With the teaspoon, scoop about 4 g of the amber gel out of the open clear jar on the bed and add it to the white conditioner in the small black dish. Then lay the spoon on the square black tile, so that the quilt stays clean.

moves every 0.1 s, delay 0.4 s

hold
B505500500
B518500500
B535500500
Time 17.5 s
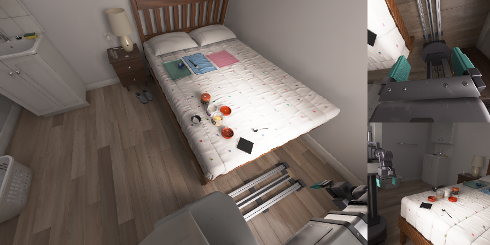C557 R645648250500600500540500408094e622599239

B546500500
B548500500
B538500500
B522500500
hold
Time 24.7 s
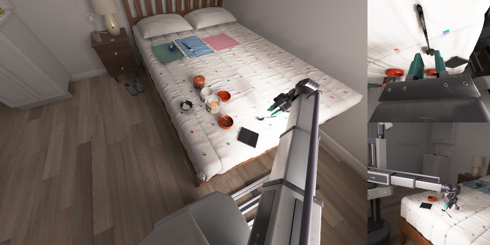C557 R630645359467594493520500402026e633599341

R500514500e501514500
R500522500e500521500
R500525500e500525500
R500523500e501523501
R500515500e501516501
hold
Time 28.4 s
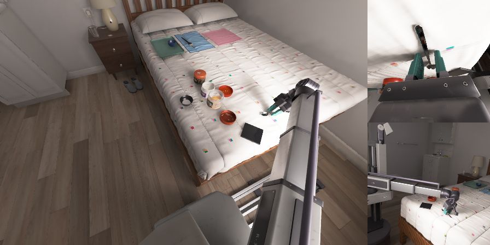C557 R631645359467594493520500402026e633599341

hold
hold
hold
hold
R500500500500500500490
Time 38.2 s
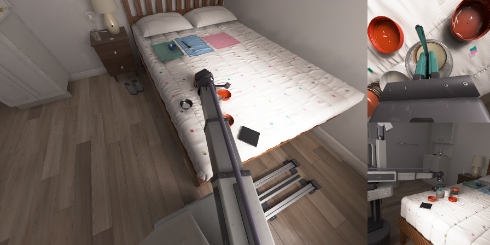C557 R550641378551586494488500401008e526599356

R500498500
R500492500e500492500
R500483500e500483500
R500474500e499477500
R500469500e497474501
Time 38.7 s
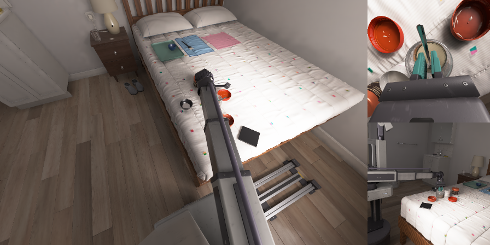C557 R550641378551586494488500401013e526599356

R500468500e497474501
R500469500e498474500
R500472500e500475500
R500479500e502477500
hold
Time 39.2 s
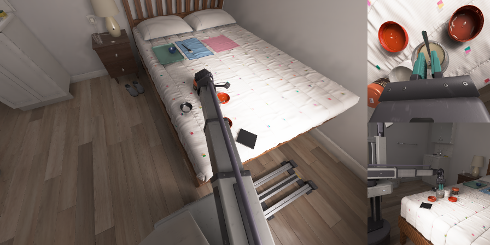C557 R550640378552585494488500401013e526600357

hold
hold
hold
hold
R501503500500500504513
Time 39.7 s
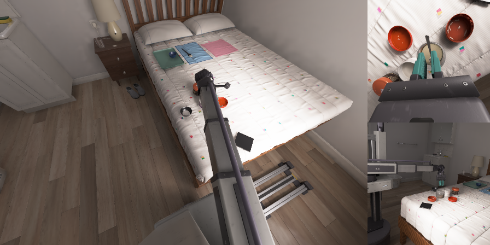C557 R550641378551586494488500401013e526599357

R501506500501500508500
R503510500502500513500
R503512500502500518500
R505514499502500523500
R506512499503500527500
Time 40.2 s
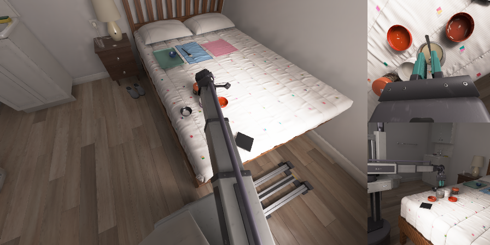C557 R550641378550586494488500401013e527599356

R506509499504500529500
R506505500504500530500
R506501500503500530500
R506496499503500529500
R506490499503500529500
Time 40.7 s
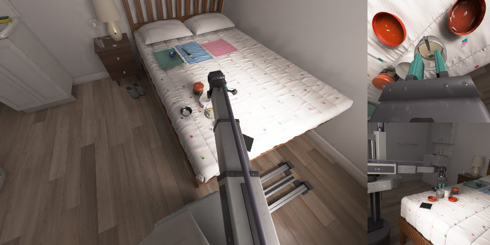C557 R552647378518598498489500401026e540599355

R506486499504500529500
R506484500503500526500
R506484499503500522500
R504487500502500516500
R502490499501499511500
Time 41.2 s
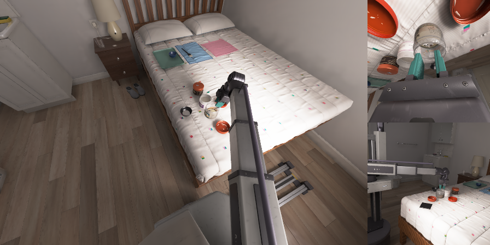C557 R554645378471596503489500401026e562599352

R501495500
R500498500500500502500
hold
hold
hold
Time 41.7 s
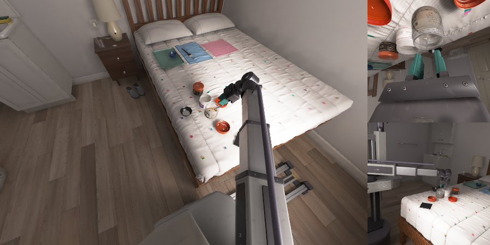C557 R556639378445583506489500401026e576599350

R500502500
R500509500e500509500
R500518500e500517500
R500526500e499523500
R500528500e499526500
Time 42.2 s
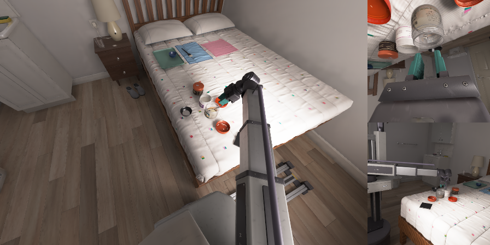C557 R556639378444583506489500401026e577599350

R500525500e501525500
R500517500e501517500
hold
hold
hold
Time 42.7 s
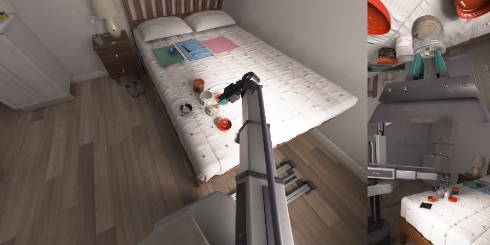C557 R556639378445583506489500401026e577599350

R500500500500500500487
hold
hold
hold
hold
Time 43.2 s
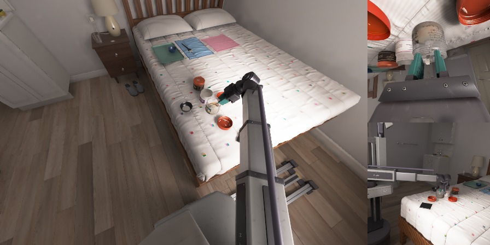C557 R556639378445583506489500401026e577599350

hold
hold
hold
hold
hold
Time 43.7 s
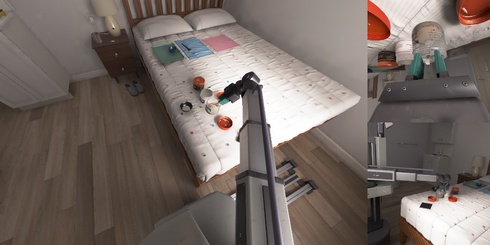C557 R556639378445583506489500401026e577599350

R500500500500500500495
hold
hold
hold
hold
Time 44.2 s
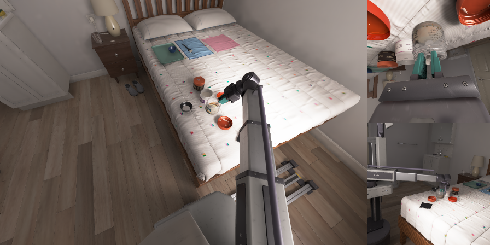C557 R556639378445583506489500401009e577599350

hold
hold
hold
hold
hold
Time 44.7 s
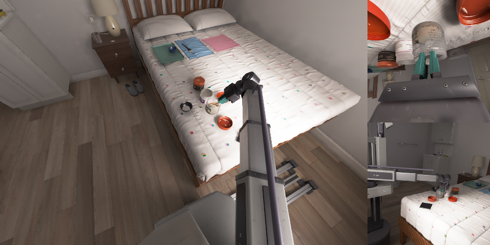C557 R556639378445583506489500401009e577599350

hold
hold
hold
hold
hold
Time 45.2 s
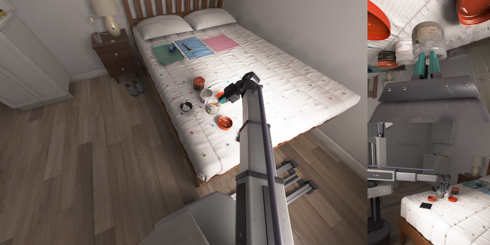C557 R556639378445583506489500401009e577599350

hold
hold
hold
hold
hold
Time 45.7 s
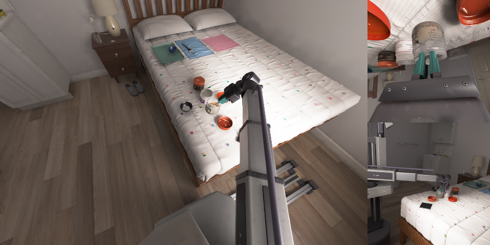C557 R556639378445583506489500401009e577599350

hold
hold
hold
hold
hold
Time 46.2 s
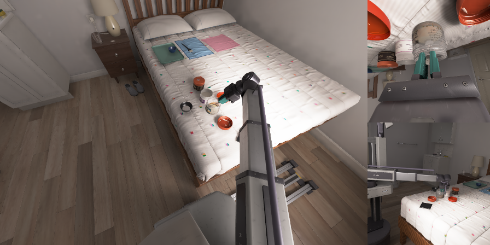C557 R556639378445583506489500401009e577599350

hold
hold
hold
hold
hold
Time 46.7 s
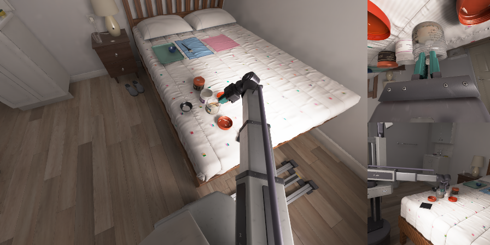C557 R556639378445583506489500401009e577599350

hold
hold
hold
hold
hold
